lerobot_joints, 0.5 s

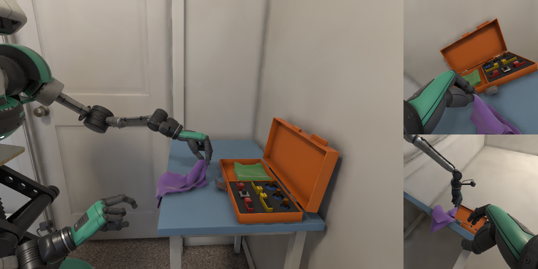R joints 1 46 -43 106 -127 -40 155, 450 -101 763, 81 43 -40, 36 19 91, 45, tips 15 17 125, 23 77 125, 6 77 126, -10 40 66, -21 39 59. L joints 54 22 -48 85 10 -54 56, 692 64 841, 35 -20 -91, -94 -6 -35, 0, tips 15 -42 125, 24 -51 126, 6 -48 126, -10 -43 56, -22 -42 51. Torso joints 203. Base. Camera 581 -645 1175, 12 94 -31, 99 -12 3
{"right_j1.pos": 1.3, "right_j2.pos": 45.8, "right_j3.pos": -43.5, "right_j4.pos": 105.8, "right_j5.pos": -126.5, "right_j6.pos": -39.9, "right_j7.pos": 154.6, "right_grip.pos": 47, "right_thumb_x.pos": 15.0, "right_thumb_y.pos": 16.9, "right_thumb_z.pos": 124.5, "right_index_x.pos": 23.4, "right_index_y.pos": 77.2, "right_index_z.pos": 125.5, "right_middle_x.pos": 6.3, "right_middle_y.pos": 76.8, "right_middle_z.pos": 125.5, "right_ring_x.pos": -10.0, "right_ring_y.pos": 39.8, "right_ring_z.pos": 65.9, "right_little_x.pos": -21.4, "right_little_y.pos": 39.0, "right_little_z.pos": 59.5, "left_j1.pos": 54.4, "left_j2.pos": 22.3, "left_j3.pos": -47.9, "left_j4.pos": 85.0, "left_j5.pos": 10.3, "left_j6.pos": -54.0, "left_j7.pos": 55.7, "left_grip.pos": 0, "left_thumb_x.pos": 15.3, "left_thumb_y.pos": -42.1, "left_thumb_z.pos": 125.5, "left_index_x.pos": 23.7, "left_index_y.pos": -50.7, "left_index_z.pos": 125.9, "left_middle_x.pos": 6.5, "left_middle_y.pos": -48.0, "left_middle_z.pos": 126.4, "left_ring_x.pos": -10.5, "left_ring_y.pos": -42.9, "left_ring_z.pos": 55.8, "left_little_x.pos": -22.0, "left_little_y.pos": -42.0, "left_little_z.pos": 50.9, "t1.pos": 202.7, "forward.pos": 0.0, "left.pos": 0.0, "turn_left.pos": 0.0}

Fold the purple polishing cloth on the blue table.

{"right_j1.pos": 5.0, "right_j2.pos": 43.6, "right_j3.pos": -46.5, "right_j4.pos": 102.5, "right_j5.pos": -129.1, "right_j6.pos": -40.6, "right_j7.pos": 157.0, "right_grip.pos": 47, "right_thumb_x.pos": 15.1, "right_thumb_y.pos": 16.8, "right_thumb_z.pos": 124.5, "right_index_x.pos": 23.4, "right_index_y.pos": 77.0, "right_index_z.pos": 125.5, "right_middle_x.pos": 6.4, "right_middle_y.pos": 76.7, "right_middle_z.pos": 125.5, "right_ring_x.pos": -10.0, "right_ring_y.pos": 39.7, "right_ring_z.pos": 65.9, "right_little_x.pos": -21.3, "right_little_y.pos": 38.8, "right_little_z.pos": 59.6, "left_j1.pos": 54.4, "left_j2.pos": 22.3, "left_j3.pos": -47.9, "left_j4.pos": 85.0, "left_j5.pos": 10.2, "left_j6.pos": -54.0, "left_j7.pos": 55.8, "left_grip.pos": 0, "left_thumb_x.pos": 16.5, "left_thumb_y.pos": -56.3, "left_thumb_z.pos": 120.8, "left_index_x.pos": 21.8, "left_index_y.pos": -43.9, "left_index_z.pos": 123.9, "left_middle_x.pos": 5.6, "left_middle_y.pos": -41.7, "left_middle_z.pos": 122.9, "left_ring_x.pos": -10.2, "left_ring_y.pos": -42.6, "left_ring_z.pos": 56.0, "left_little_x.pos": -21.4, "left_little_y.pos": -41.3, "left_little_z.pos": 51.1, "t1.pos": 202.7, "forward.pos": -0.3, "left.pos": 0.0, "turn_left.pos": 0.0}
